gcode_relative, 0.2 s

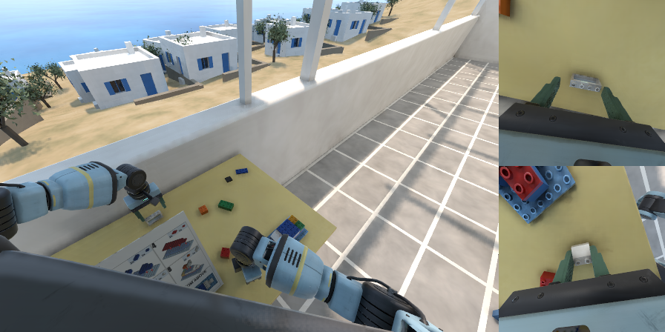R 317 59 23, 1 0 -100, -86 -52 0, 31. L 451 473 64, 0 0 -100, -81 58 0, 78. Base. Head 10 44. Camera 108 15 717, 71 13 -69, 18 -98 0

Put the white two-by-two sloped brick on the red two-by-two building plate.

T1 G91 G1 X2.2 Y-2.0 Z32.6 A0.0 B0.0 C-3.2 S0.3
